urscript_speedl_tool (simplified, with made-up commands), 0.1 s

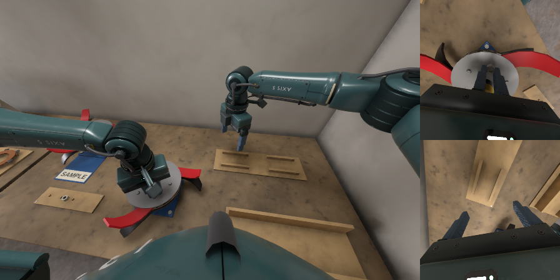R 80 361 395, 0 100 0, 44 0 -90, 98. L -162 405 210, 0 100 1, -91 0 -42, 16. Base. Camera 526, 0 68 73, 100 0 0

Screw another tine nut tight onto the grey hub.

right: speedl(in_tool([0.000, 0.000, 0.000, 0.00, 0.00, 0.00]), a=5)
right: rq_move(27)
left: speedl(in_tool([0.002, -0.004, 0.000, 0.01, 0.00, 1.00]), a=5)
left: rq_move(234)
set_base([0.000, 0.000, 0.00])
